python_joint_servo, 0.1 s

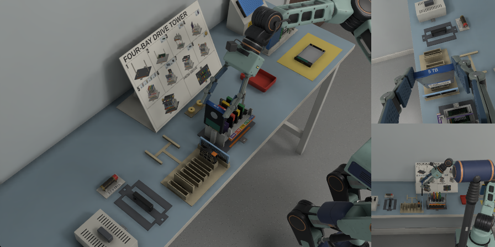R joints 20 69 101 93 129 -57 -25, 442 440 258, -8 70 -71, 99 12 1, 69. Torso joints 277. Base. Camera -116 1136 1212, 45 -46 -76, -68 -73 4
arm.servo_j([0.355, 1.199, 1.758, 1.625, 2.254, -0.989, -0.428])
arm.gripper.move(0.069)
torso.move(0.277)
base.move(0.000, 0.000, 0.000)

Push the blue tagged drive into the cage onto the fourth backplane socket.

arm.servo_j([0.465, 1.232, 1.796, 1.658, 2.282, -1.043, -0.493])
arm.gripper.move(0.059)
